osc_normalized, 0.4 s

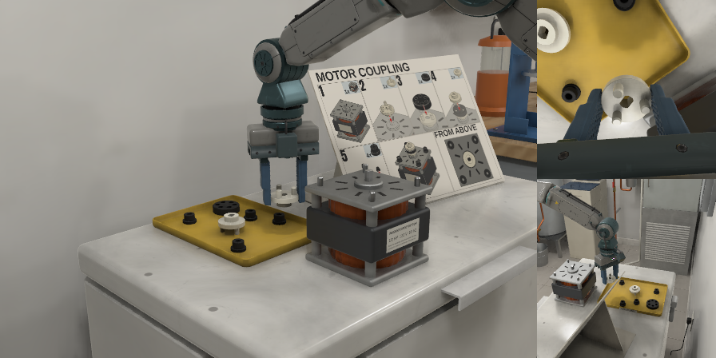R 616 181 86, 0 -1 -100, -60 -80 1, 46. Camera -86 934 423, 67 -68 -29, -72 -69 -2

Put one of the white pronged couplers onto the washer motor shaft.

[-0.056, -0.009, 0.186, 0.000, -0.010, -0.796, 0.34]
